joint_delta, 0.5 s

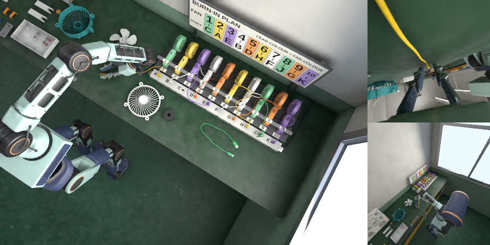R joints 6 78 -19 66 47 99 14, 463 26 25, -51 70 -50, -81 -59 0, 30. Torso joints 371. Base. Camera 246 -600 1232, 16 12 -98, 52 -86 -1

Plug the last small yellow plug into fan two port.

R500501500501501496498500 B500500500
